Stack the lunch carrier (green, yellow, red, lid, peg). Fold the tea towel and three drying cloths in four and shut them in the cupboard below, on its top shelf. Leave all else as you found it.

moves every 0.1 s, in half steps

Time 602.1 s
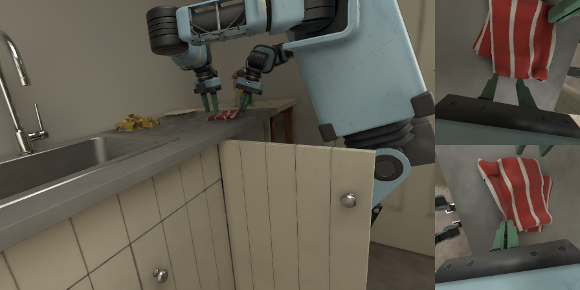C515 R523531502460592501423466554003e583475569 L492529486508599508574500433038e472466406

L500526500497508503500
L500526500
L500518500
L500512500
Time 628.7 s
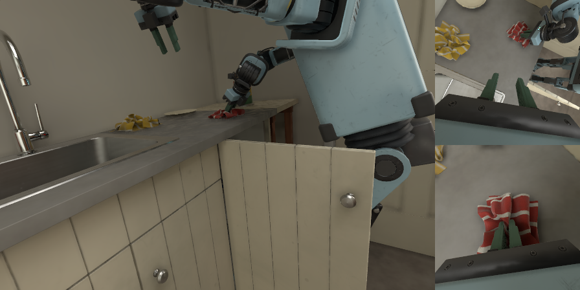C515 R505534504453574548571500570008e559482548 L466472444518588544592500462038e480454353

hold
R500510500
hold
R500508500
hold
hold
hold
hold
hold
R500510500
hold
R500508500
hold
hold
hold
hold
hold
R500510500
hold
R500508500
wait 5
R500510500
hold
R500508500
hold
hold
hold
R500510500
hold
R500508500
hold
hold
hold
hold
R500510500
hold
R500508500
hold
hold
hold
R500510500
hold
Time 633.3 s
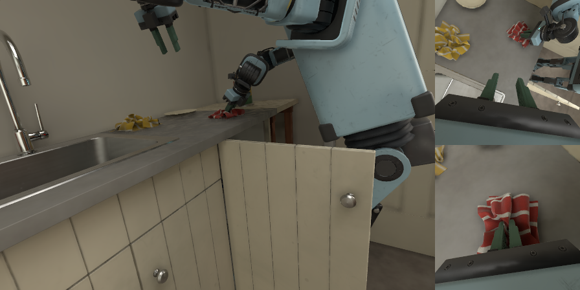C515 R505534504453574548571500570008e559482548 L466472444518588544592500462038e480454353

R500508500
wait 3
R500510500
hold
R500508500
hold
hold
R500502500
hold
R500494500
R500482500498500499500
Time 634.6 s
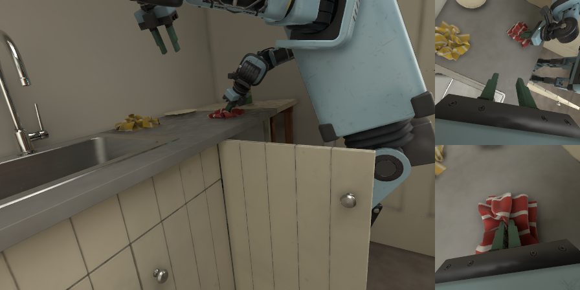C515 R505533504453574548571500570006e559482548 L466472444518588544592500462038e480454353

R500474500
R500470500
R500468500499498497490e498476504
R501466498e496462505
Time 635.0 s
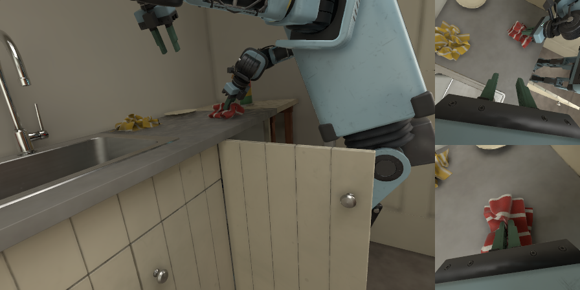C515 R505527504454575547571500571005e559478549 L466472444518588544592500462038e480454353

R503460497500496500500e494448504
R505456498500496500500e496440505
R505454498500496500500e498438504
R506454496500494500500e502446505
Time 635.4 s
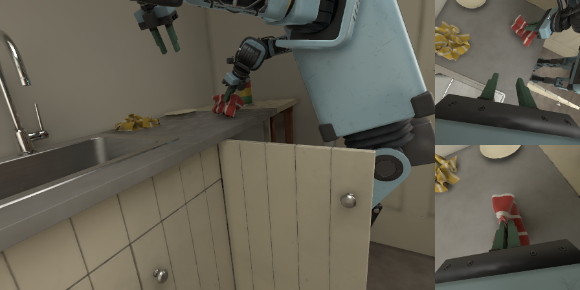C515 R506517503452575546569500573005e558466550 L466472444518588544592500462038e480454353

R506456496500494500500e505450504
R505462498500496500500e506448502
R503472499e504462502
R503486499
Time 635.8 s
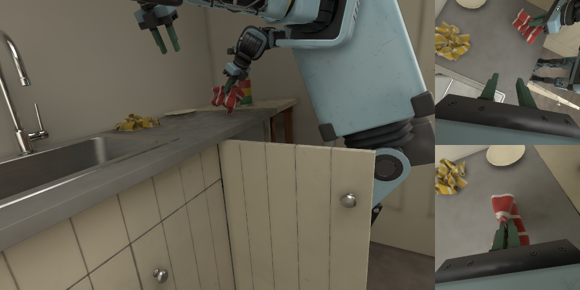C515 R508509502450575544566500575005e559456550 L466472444518588544592500462038e480454353

R500494500500498500500
hold
hold
hold
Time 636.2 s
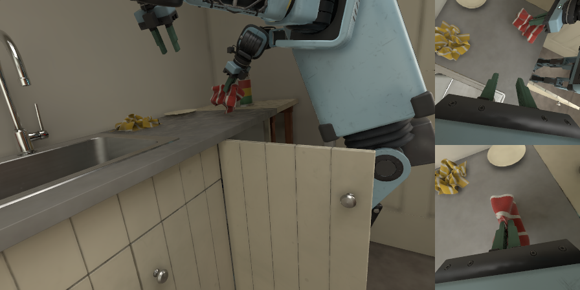C515 R508508502450575543566500576005e560456550 L466472445518588544592500462038e480454353

hold
hold
R499502502
hold
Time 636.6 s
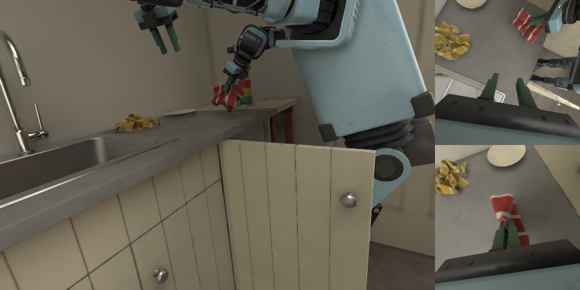C515 R507509502450575543566500576005e560456551 L466472444518588544592500462038e480454353

hold
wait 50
B497500500
B488501501
B475502502
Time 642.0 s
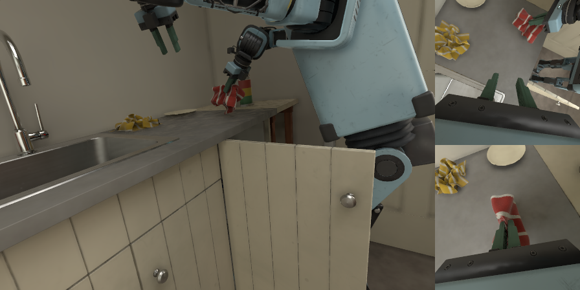C515 R508509502450575543566500576005e561456549 L467473444518588543592500462038e482454352

B461504503
B450505503
B443505504
B439505505
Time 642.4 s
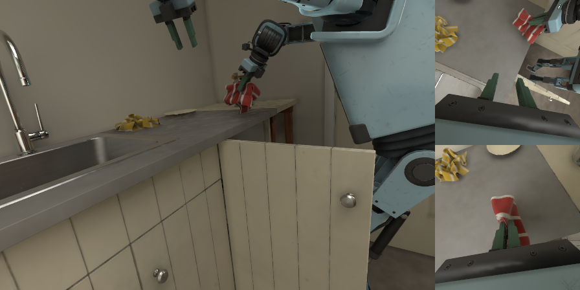C515 R524509488450575543565500576005e576456537 L484472429517588544593500463038e498454338

B439505505
B441505504
B446505503
B453505503
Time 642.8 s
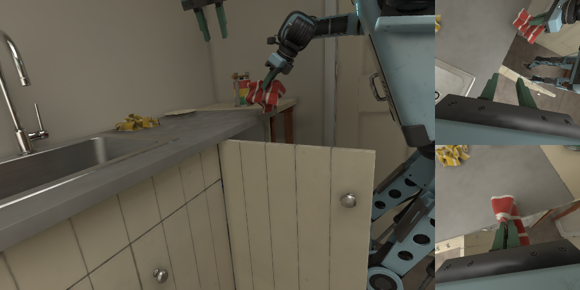C515 R545508471449575542564500577005e595456520 L505472412516588544593501464038e520454321

B464504503
B476502502
B489501501
hold
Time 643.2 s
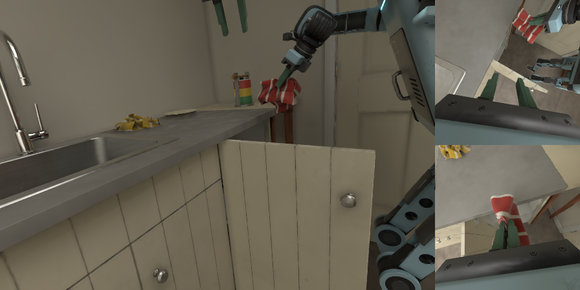C515 R554508463448575542563500577005e604456513 L514472404516588544593501464038e530454313

hold
hold
hold
R503498497500500500500
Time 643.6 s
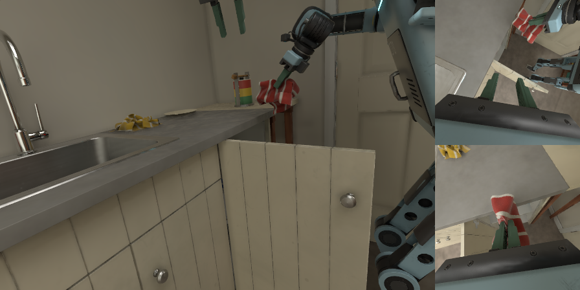C515 R553509464449575542563500577005e604456513 L513473405516588544593500464038e530454314

hold
hold
hold
hold
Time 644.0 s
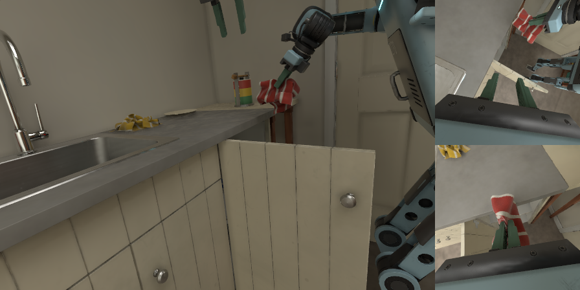C515 R553509464449575542563500577005e604456513 L513472404516588544593500464038e530454314

hold
hold
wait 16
R501502498500498500500
R505508493501494503500
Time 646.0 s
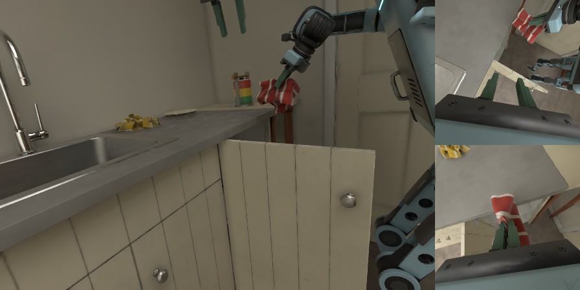C515 R553509463449575542563500578005e604456513 L514472404516588544593500464038e530454313

R510518487503490503500
R513528479503484503500
R515538476504482506500
R513548475504482506500
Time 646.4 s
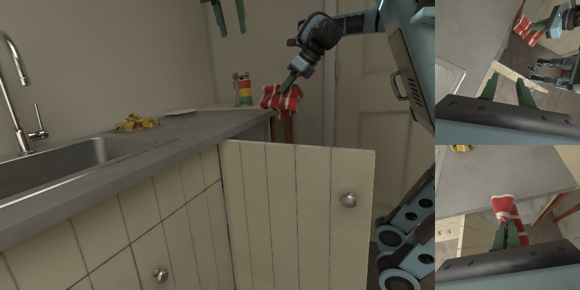C515 R555513460443573538556500583005e603459512 L514472404516588544593500464038e530454313

R507562479503484503500e491530490
R498572484501488503500e491536490
R494580489500492500500e492544488
R492586488498494499500e492552488
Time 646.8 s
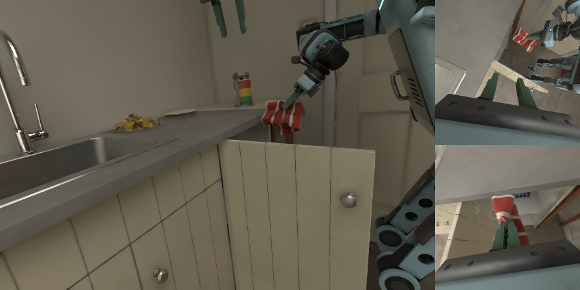C515 R556530456438571533547500588005e601468510 L514473404516588544593500464038e530454313

R491584490500494500500e495550487
R491586492500494500500e496552485
R489584491500494500500e496548483
R491586490500494500500e499550482
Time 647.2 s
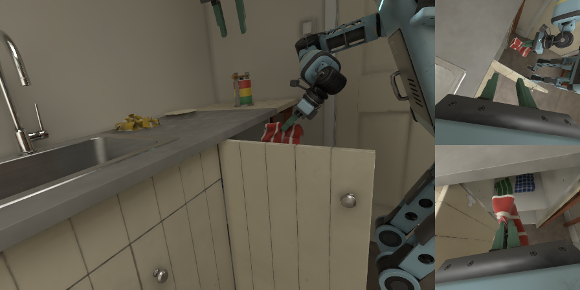C515 R554549454437571531543500590005e600479506 L514473404516588544593500464038e530454313

R493576491500494500500e501544483
R494568493500494500500e502540486
R495548496e502528490
R497524497e501514494
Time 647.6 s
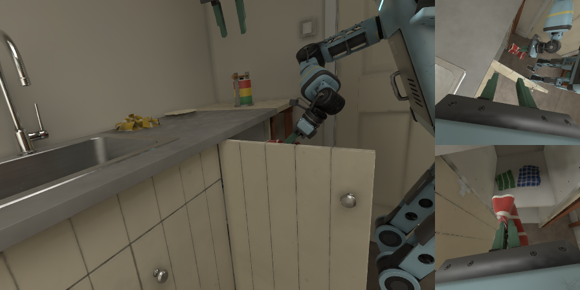C515 R552564452435571529540500592005e600488502 L513473404516588544593500464038e530454314

R499508497
R501504498498498499500
hold
hold
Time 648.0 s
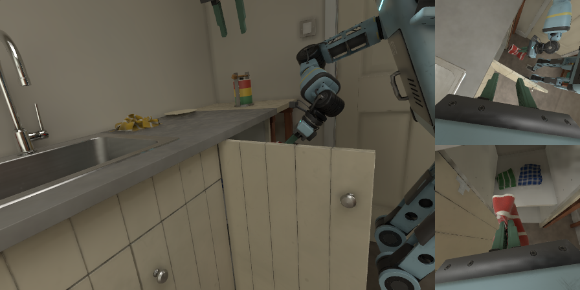C515 R552565452435571528539500592005e600488502 L514472404516588544593500464038e530454313

hold
R502504501e506514502 L500504500
R503516497e523558517 L499516502e491530507
R504530495e537602525 L497532501499500497500e484558513
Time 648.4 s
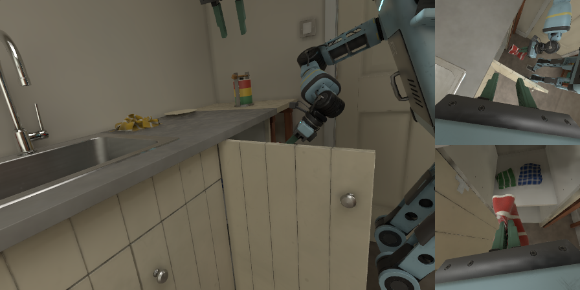C515 R552566451435571528539500592005e602494504 L513474404516588544593501464038e529456314

R503540499498500499500e544624525 L497544501e480574516
R500544500e545628517 L500546500e481578514
R499550497e547628507 L502550501500500500500e484580513
R499548497e539614499 L500548500e486572512
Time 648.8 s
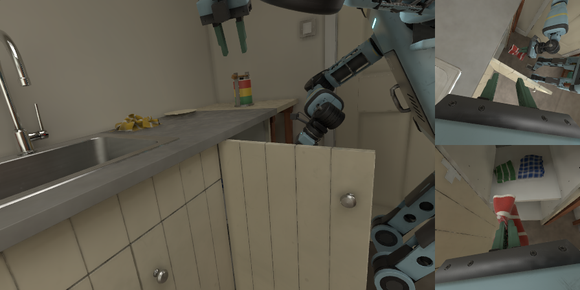C515 R553577451436572527540501592005e612522507 L513485405518588544593499465038e525474317

R498542499e534598497 L501544498e489564511
R497540501e530588495 L501540498e490560509
R500540500e527582494 L500538500e490558509
R500536500e525578491 L500538500e492556509
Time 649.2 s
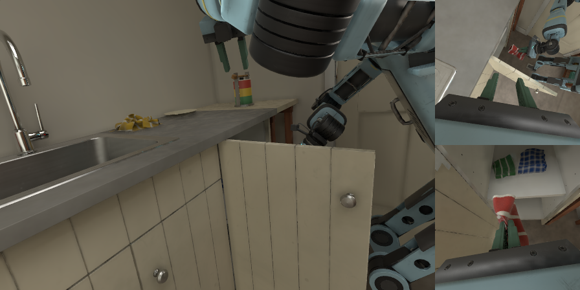C515 R553587451436572527540500592005e619542506 L513494404518588544594499465038e523487318

R498536499e526576489 L502538501e492554509
R498538499e527574488 L502538501e492554509
R498540499501498503500e529574484 L500540500499500502500e492554508
R499540502e532574481 L500540500e492554508
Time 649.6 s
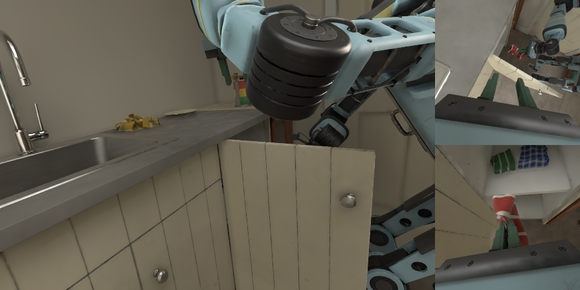C515 R552595451436572527540500592005e625558504 L513503404517588543594499465038e521499320

R499538502e531572478 L500538500e494554508
R498536499e533572473 L500538500e494554508
R498536499e538576466 L500538500e493554510
R498530499501500503500e537574464 L500530500502500501500e492552514
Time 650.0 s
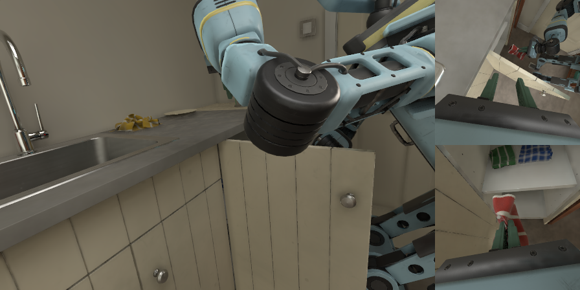C515 R552604452436571527539500592005e633574498 L513511404517588543594500465038e520511322

R498518499e537562459 L503518499e492542514
Re534540462 Le495522511
R499500502
hold
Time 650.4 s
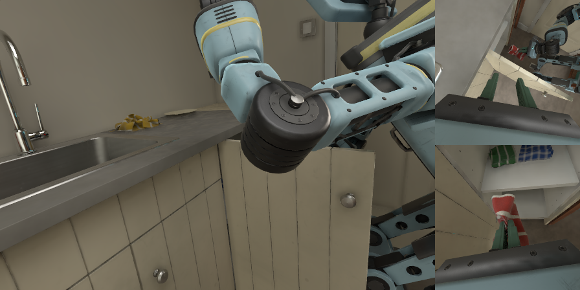C515 R552606452435571528540500592005e639583492 L514513404516588544594500465038e519517325

hold
R501502498
hold
hold
hold
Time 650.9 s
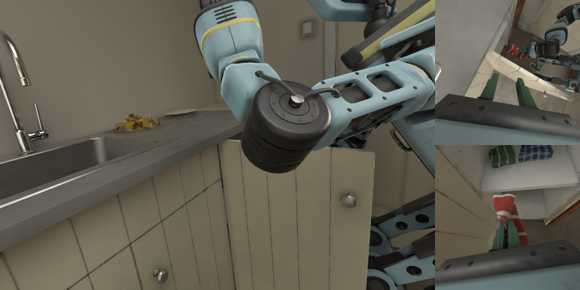C515 R552606452435571528540500592005e639583492 L514514404516588544594500465038e519516324

hold
hold
R497500503
R490502509
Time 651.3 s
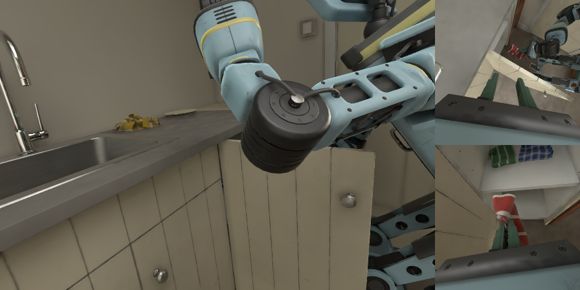C515 R552606452435571528540500592005e639583492 L514514404516588544594500465038e519517324

R476502520500502500500
R465502531502502501500
R456502536502502501500
R452502541
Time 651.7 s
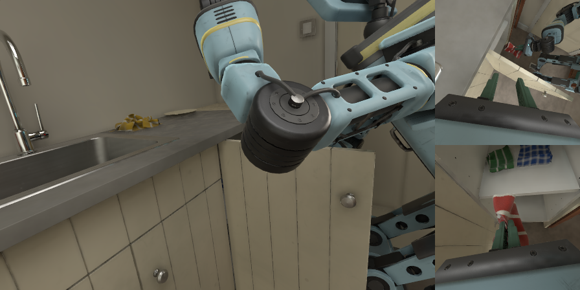C515 R545606458435570529541500591005e636582493 L514514404516588544594500465038e519517324

R451502542499502502500
R451502542499504502500e475484513
R450502540
R450502540502502501500
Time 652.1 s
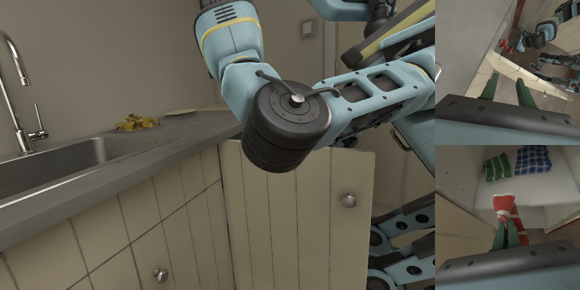C515 R534607467435570531543500590005e631579496 L514514404516588544594500465038e519516324

R452504541502502501500
R454502541
R455502539499502502500e474484511
R456502538e473484508
